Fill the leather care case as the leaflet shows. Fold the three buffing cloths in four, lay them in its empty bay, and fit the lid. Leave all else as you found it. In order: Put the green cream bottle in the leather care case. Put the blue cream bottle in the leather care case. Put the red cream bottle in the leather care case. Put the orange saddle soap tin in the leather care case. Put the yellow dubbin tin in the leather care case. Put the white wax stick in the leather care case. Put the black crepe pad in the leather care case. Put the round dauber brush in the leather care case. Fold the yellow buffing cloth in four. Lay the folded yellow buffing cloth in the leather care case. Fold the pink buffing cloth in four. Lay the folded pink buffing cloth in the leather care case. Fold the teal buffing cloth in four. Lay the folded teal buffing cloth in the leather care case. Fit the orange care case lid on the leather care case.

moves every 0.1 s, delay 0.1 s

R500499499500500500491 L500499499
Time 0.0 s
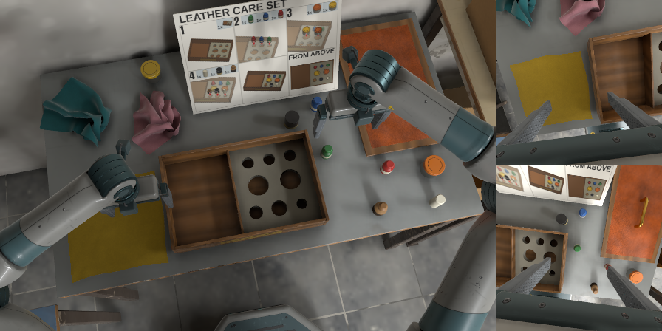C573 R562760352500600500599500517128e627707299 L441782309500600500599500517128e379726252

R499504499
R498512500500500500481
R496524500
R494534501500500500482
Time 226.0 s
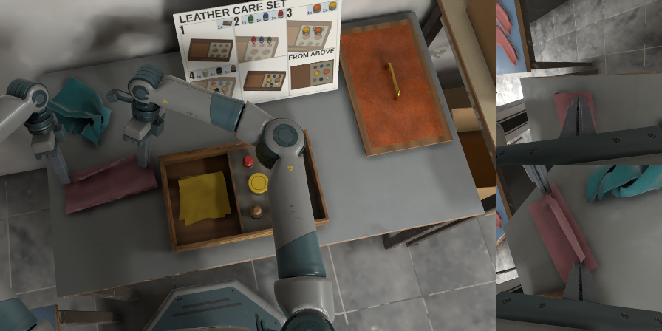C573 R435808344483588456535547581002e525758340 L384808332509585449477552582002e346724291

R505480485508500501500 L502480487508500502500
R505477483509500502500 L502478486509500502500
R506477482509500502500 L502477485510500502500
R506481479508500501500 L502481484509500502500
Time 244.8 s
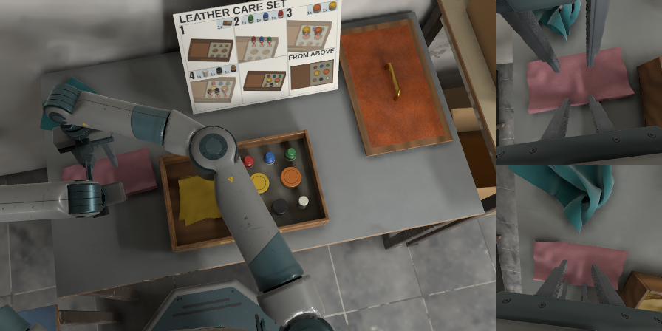C573 R409802341506597478597500526055e486743329 L414810322493597525597500525040e342716284

L501507498
hold
hold
hold
L501501499500500499492
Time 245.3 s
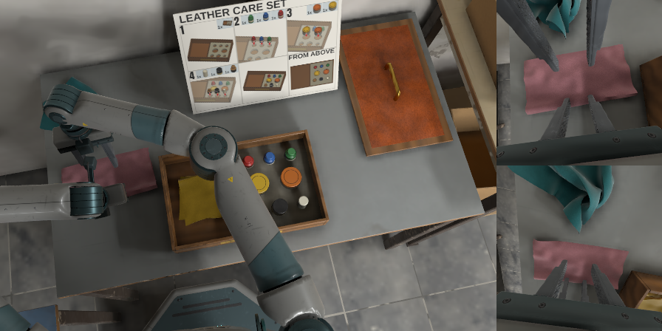C573 R410802341506597478597500526055e486743329 L414812322493597525597501525040e342717284

hold
hold
L502501499500500500500
L502501499500500500495
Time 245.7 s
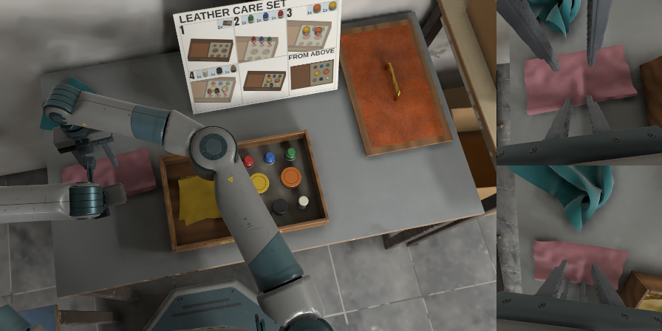C573 R410802341506597478597500526055e486743329 L414812322493597525597500525033e342717284

hold
hold
hold
L501501499500500500493
hold
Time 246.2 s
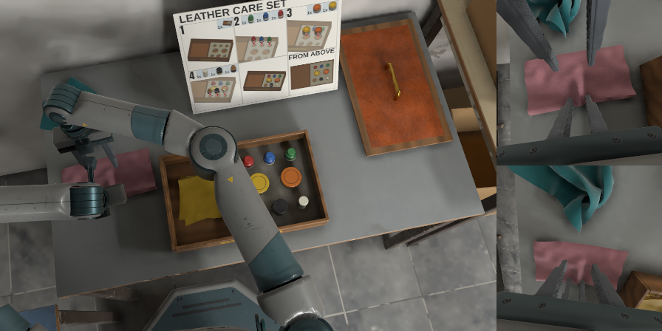C573 R410802341506597478597500526055e486743329 L414812322493596525597500525021e342717284

hold
hold
L501501499500500499494
hold
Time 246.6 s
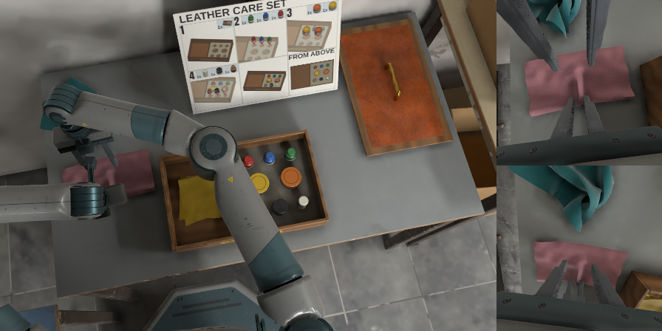C573 R410802341506597478597500526055e486743329 L414812322493596525597501525015e343717284

hold
hold
L502501499500500500493
L502501499500500500493
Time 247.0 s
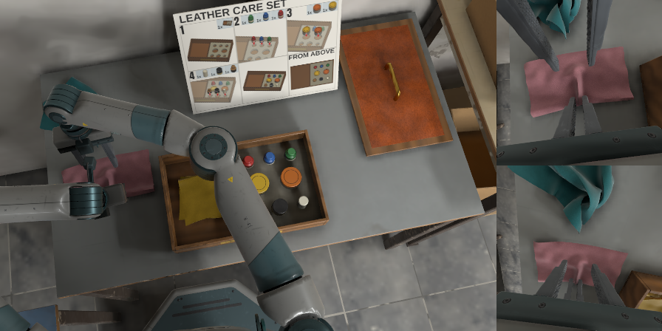C573 R410802341506597478597500526055e486743329 L414812322493596525597500525007e342717284

L502501499500500500495
hold
L501501499
hold
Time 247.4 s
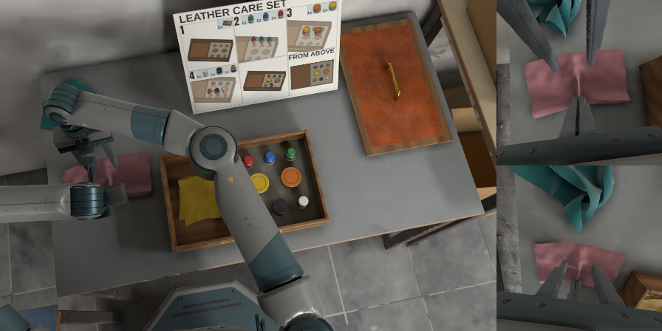C573 R410802341506597478597500526055e486743329 L414812322493596526597500525004e342717284

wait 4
L501497499
L501493499
L501487500
L501483499
L501484499
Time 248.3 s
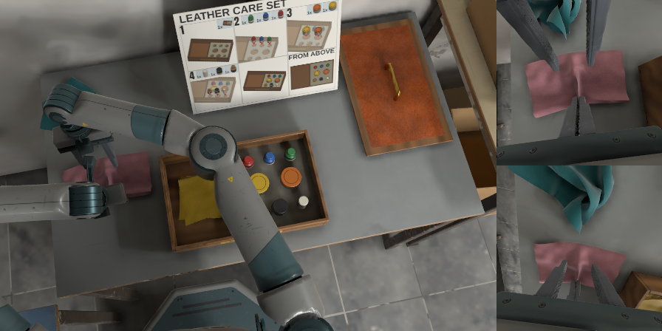C573 R409802341506597478597500526055e486743329 L414810322493597525597500525004e342716284

L501487499
L501492500
hold
hold
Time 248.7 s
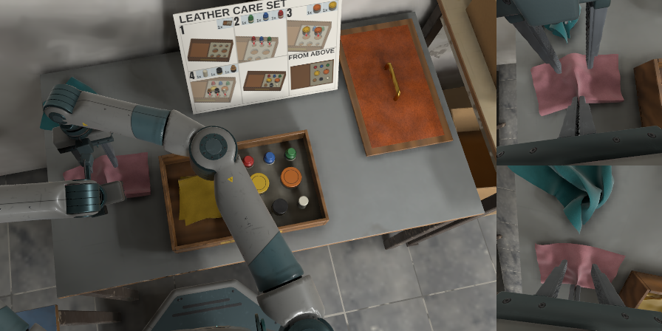C573 R410802341506597478597500526055e486743329 L414805322493597525597500525004e342714282

L501498499
hold
hold
R500507498
R500515497
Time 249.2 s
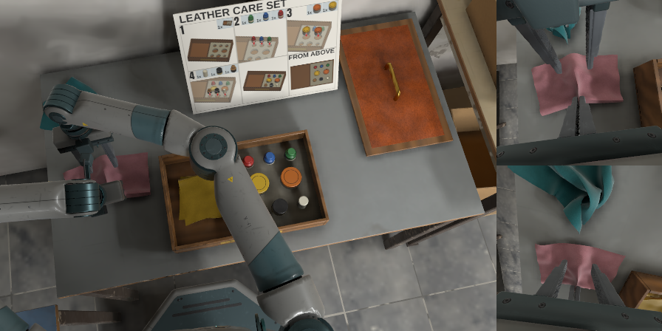C573 R409803341506597478597500526055e486743329 L414805322493597525597500525004e342714282

R500520497
R500520498
R500516499
R501512499
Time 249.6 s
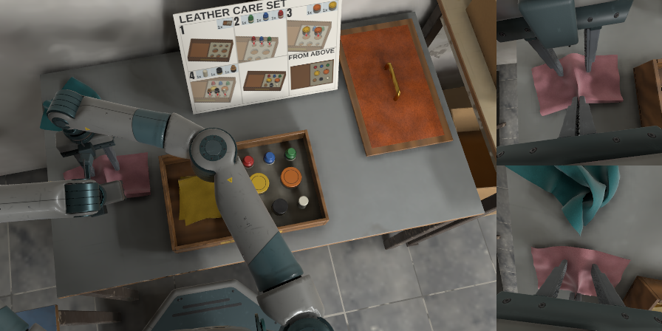C573 R409810340506597478597500526055e486747330 L414805322493597525597500525004e342714282

R501508499500500500497
R501506499
hold
R501503499
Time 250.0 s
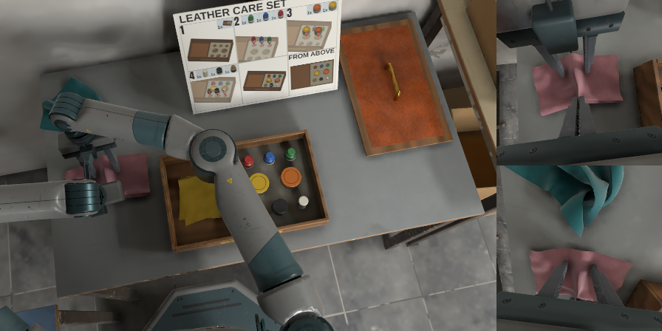C573 R409811340506597478597500526052e486748330 L414805322493596525597500525004e342714282

hold
hold
R501503499500500500503
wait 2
R501503499500500500497
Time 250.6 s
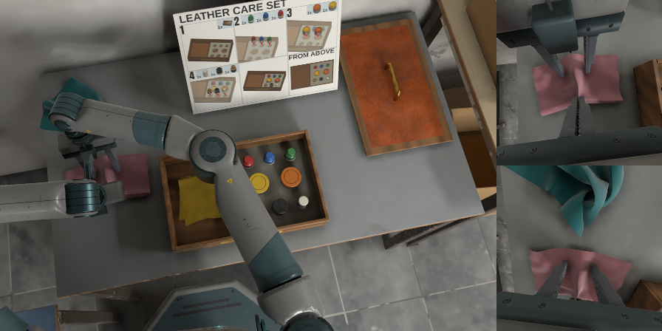C573 R409811340506597478597500526055e486748330 L414805322493597525597500525004e342714282

hold
hold
R502503499500500500495
hold
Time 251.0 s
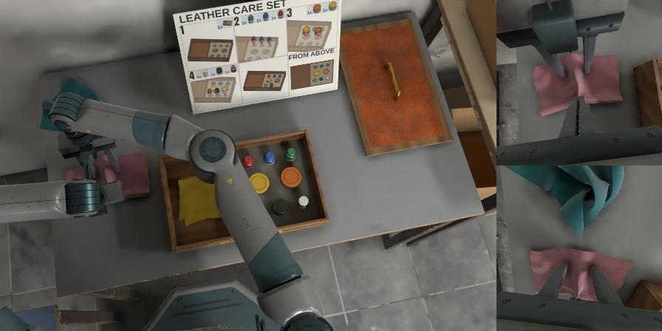C573 R409811340506597478597500526047e486748330 L414805322493597525597500525004e342714282

R502503499500500500493
hold
R501503499500500500494
hold
